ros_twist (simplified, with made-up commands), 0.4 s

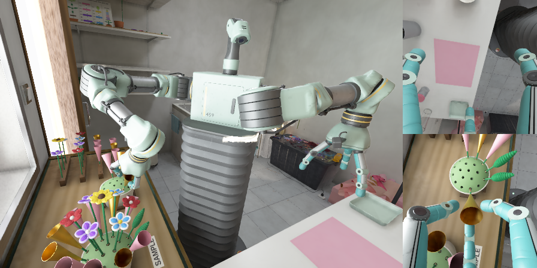R 409 -217 203, -25 -54 -81, -55 76 -34, 39, tips 0 -28 146, 24 14 146, -24 13 146. L 254 401 325, 0 0 -100, 0 -100 0, 142, tips 0 82 147, 71 -41 147, -71 -41 147. Base. Camera 837 201 591, -87 -33 -36, -38 92 8

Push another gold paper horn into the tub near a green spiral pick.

right_twist: {linear: {x: 0.007, y: 0.015, z: 0.026}, angular: {x: 0.01, y: -0.01, z: 0.00}}
right_gripper: {position: 0.042}
right_thumb: {thumb_x: 0.000, thumb_y: -0.002, thumb_z: 0.003}
right_index: {index_x: 0.002, index_y: 0.001, index_z: 0.003}
right_middle: {middle_x: -0.001, middle_y: 0.001, middle_z: 0.002}
left_twist: {linear: {x: 0.000, y: 0.000, z: 0.000}, angular: {x: 0.00, y: 0.00, z: 0.00}}
left_gripper: {position: 0.142}
left_thumb: {thumb_x: 0.000, thumb_y: 0.000, thumb_z: 0.000}
left_index: {index_x: 0.000, index_y: 0.000, index_z: 0.000}
left_middle: {middle_x: 0.000, middle_y: 0.000, middle_z: 0.000}
cmd_vel: {linear: {x: 0.000, y: 0.000}, angular: {z: 0.000}}
